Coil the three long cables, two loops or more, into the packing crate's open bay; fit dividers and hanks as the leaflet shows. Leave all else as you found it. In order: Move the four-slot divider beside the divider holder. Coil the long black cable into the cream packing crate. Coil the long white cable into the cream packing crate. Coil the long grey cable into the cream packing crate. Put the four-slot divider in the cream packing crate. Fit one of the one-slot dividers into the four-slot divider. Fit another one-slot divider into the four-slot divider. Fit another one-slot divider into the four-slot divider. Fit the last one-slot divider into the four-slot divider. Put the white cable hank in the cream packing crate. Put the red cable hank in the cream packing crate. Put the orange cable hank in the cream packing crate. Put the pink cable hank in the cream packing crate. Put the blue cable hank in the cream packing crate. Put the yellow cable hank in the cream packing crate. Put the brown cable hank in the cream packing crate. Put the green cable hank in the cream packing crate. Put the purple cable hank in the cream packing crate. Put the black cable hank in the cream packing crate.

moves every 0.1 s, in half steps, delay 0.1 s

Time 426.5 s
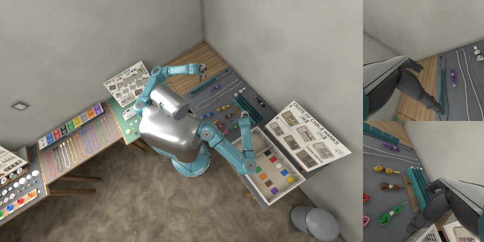C566 R564817376500600500539500592096t515488623i521606624m504606625e549767281 L493773459500600500461500408096t515512623i521394624m504394625e412743447

hold
R497504512t500506501i500494501m500494500 L484502499500502500500
R492510531t500511501i500489501m500488500 L458506499500508500500
R487514543t500511501i500488501m500488500 L434510499500512500500
R485516547t500512500i500488500m500488500 L416512498500514500500
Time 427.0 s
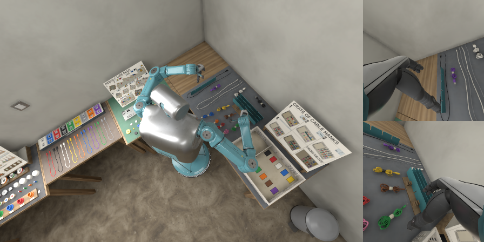C566 R563819380500600500539500592086t515496624i521597626m504598625e552767283 L487774458500600500458500409096t515512623i521394624m504394625e408744448

R485516547t500512500i500489500m500488500 L408512497500516500500
R487516547t500512500i500489500m500488500 L403512495498516502500
R489514543t500512500i500489500m500488500 L403512495498516502500e392508500
R491512535500498500500t500511500i500489500m500488500 L406512497498516500500
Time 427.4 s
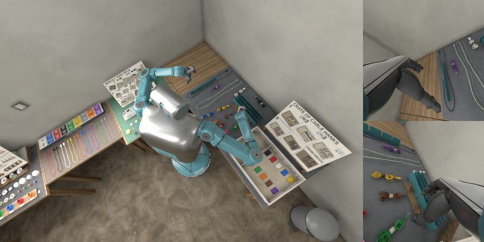C566 R560822390500600500539500592058t515510624i521583626m504583625e560766294 L467776457500600500448500415096t515512623i521394624m504394625e388749451

R494508523t500510500i500488500m500488500 L406512497498516500500
R497502510t500509500i500487500m500488500 L403512495500516500500
R498502502t500509500i500487500m500488500 L403512495500516502500
Rt500510500i500493500m500495500 L406512497498516502500
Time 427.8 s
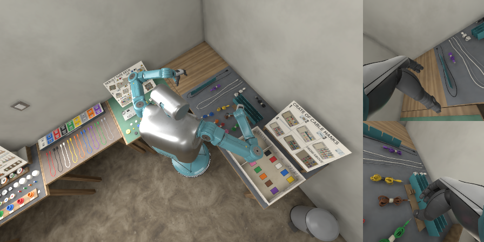C566 R559823394500600500538500593031t515522625i521567626m504568626e562768299 L447779456501600501438501422096t515512623i521394624m504394625e364750447

Rt500509500i500495500m500495500 L406514497498516500500
Rt501507498i500493498m500496499 L406514497498516500500
Rt500501500i500499500m500497500 L404512497500516500500
Rt500503499i500498499m500499499 L406512497500516500500
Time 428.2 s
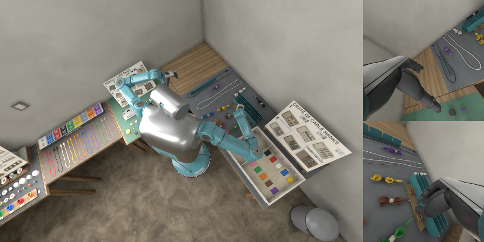C566 R559824394500600500538500593012t516532624i521558625m504561625e562768299 L426782455500600500429500430096t515512623i521394624m504394625e340749434

Rt501510497i500495498m500497498 L406512497500516502500
Rt499500500i500501500m500499500 L406512497498516502500
Rt500503499i500498499m500498500 L408512497498516500500
Rt500506499i500496499m500498500 L412512496500516500500
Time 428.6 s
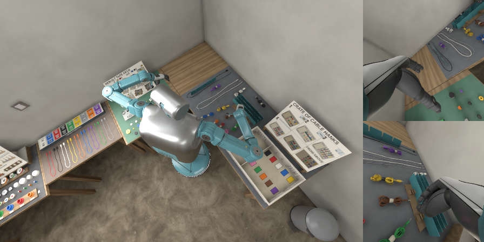C566 R559824394500600500538500593007t516536623i521557624m504559624e562768299 L406784454500600500421500439096t515512623i521394624m504394625e322741414

Rt500497502i500503501m500502501 L428510497500512500500
L448506500500508500500
L472504500
Rt500497500m500501500 L488502501
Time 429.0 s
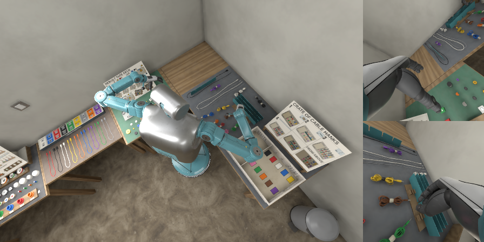C566 R559824394500600500538500593009t515535624i521559625m504560625e562768299 L393786454501600500417501445096t515512623i521394624m504394625e315732398

hold
hold
hold
B500499503
B501498510
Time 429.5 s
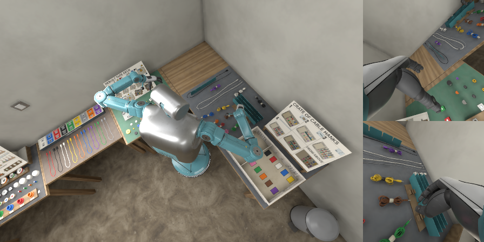C566 R559824394500600500538500593013t515533624i521560625m504561625e562768299 L392786454500600500416500445096t515512623i521394624m504394625e315732397

B502496520
B503494530
B504491539
B505490548
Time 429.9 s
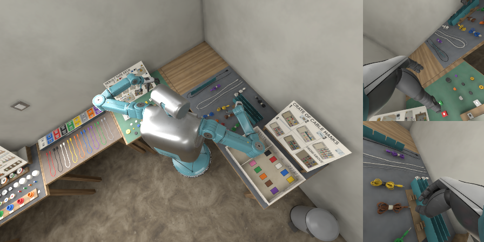C566 R557824401500600500533500595013t515532624i521560625m504561625e566768307 L387786451500600500420500441096t515512623i521394624m504394625e314732390

B506488556
B507487562
B508486568
B508485573
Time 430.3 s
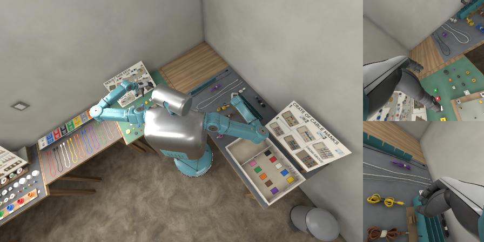C566 R551824420500600500516500599013t515532624i521560625m504561625e575768329 L375786442500600500431500428096t515512623i521394624m504394625e313732369

B509484576
B509484578
B509484579
B509484578
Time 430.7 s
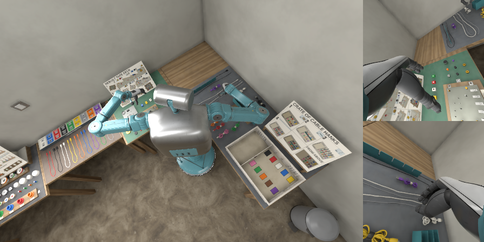C566 R535824449500600500490500600013t515532624i521560625m504561625e582768362 L360786424500600500452500412096t515512623i521394624m504394625e317732341

B508484576
B508484573
B508485569
B507487564
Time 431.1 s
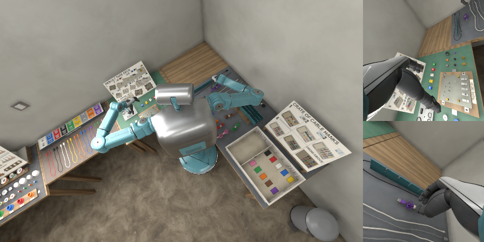C566 R515824469500600500468500595013t515532624i521560625m504561625e581768397 L350786404500600501473501404096t515512623i521394624m504394625e329732314

B506489558
B505490550
B505491541
B504493532
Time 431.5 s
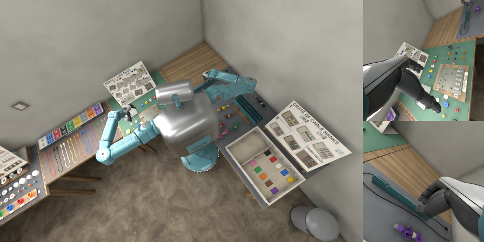C566 R500824480501600500453500588013t515532624i521560625m504561625e574768422 L347786391500600500488500401096t515512623i521394624m504394625e341732295

B502495523
B501497513
hold
hold
